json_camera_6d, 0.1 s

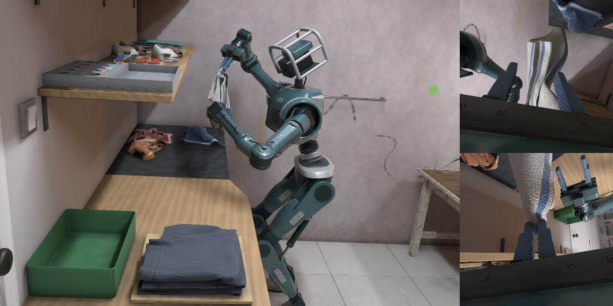R -32 -409 2092, -49 81 -31, 84 35 -41, 7. L -34 -176 2025, 11 1 99, -99 -10 11, 55. Base. Camera 1516, 6 -95 -31
{"right": {"position": [-0.032, -0.409, 2.092], "rotation": [0.229, 0.463, 0.856, 0.841, 0.348, -0.414], "gripper": 0.007}, "left": {"position": [-0.034, -0.176, 2.025], "rotation": [-0.096, 0.995, 0.003, -0.989, -0.096, 0.108], "gripper": 0.055}, "base": [0.000, 0.000, 0.000]}

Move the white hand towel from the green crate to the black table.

{"right": {"position": [-0.032, -0.409, 2.092], "rotation": [0.228, 0.463, 0.857, 0.842, 0.349, -0.412], "gripper": 0.006}, "left": {"position": [-0.040, -0.174, 2.042], "rotation": [-0.098, 0.992, 0.084, -0.980, -0.111, 0.168], "gripper": 0.052}, "base": [0.000, 0.000, 0.000]}
